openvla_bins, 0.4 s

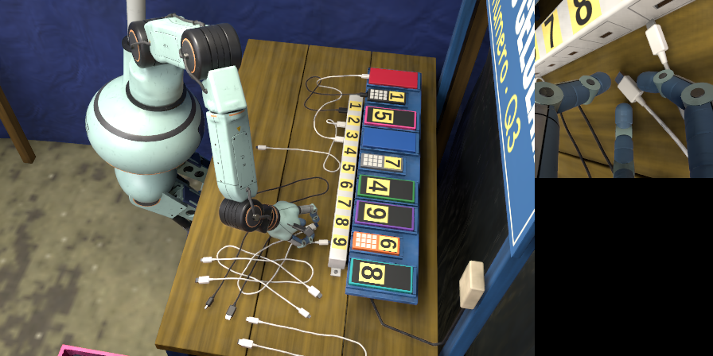R 103 118 1449, 63 17 76, -62 70 36, 29, tips 0 -23 147, 20 11 147, -20 11 147. Base. Camera 1232, -1 -62 -78

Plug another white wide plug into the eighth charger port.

129 129 130 128 128 128 54 128 128 128 128 128 128 128 128 128 128 128 128
